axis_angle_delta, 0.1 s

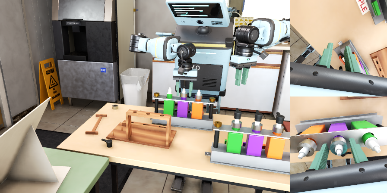R 533 -50 166, 0 0 -100, 13 -99 0, 48. L 559 200 251, 0 0 -100, 68 -73 0, 27. Base. Camera 1717 79 576, -91 -25 -34, -27 96 0

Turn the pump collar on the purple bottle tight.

right rotation: 0.00 0.00 1.00 27.5
left position: 0.0 0.0 0.0
base: 0.0 0.0 0.0
